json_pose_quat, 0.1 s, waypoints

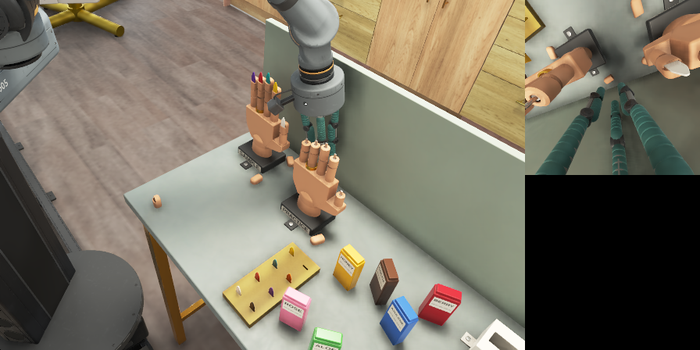R 710 132 100, 21 1 -98, -88 44 -18, 31. Base. Camera 625 -529 682, -5 70 -71, 99 11 4
{"arm": {"position": [0.710, 0.132, 0.100], "rotation": [0.091, -0.526, 0.844, -0.050], "gripper": 0.031}, "base": [0.000, 0.000, 0.000]}

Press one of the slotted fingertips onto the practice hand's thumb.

{"arm": {"position": [0.711, 0.132, 0.077], "rotation": [0.088, -0.527, 0.844, -0.047]}}
